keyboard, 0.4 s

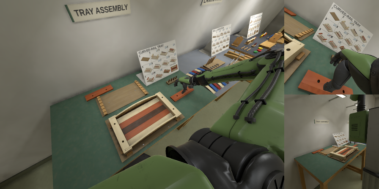R 296 562 507, -3 100 3, -43 -4 90, 68, tips 15 5 124, 24 88 126, 6 88 125, -10 40 66. Base. Head -23 52. Camera 639, 0 78 62, 100 0 0

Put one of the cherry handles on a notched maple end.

> d44 r5 w4 k3 q7 l2
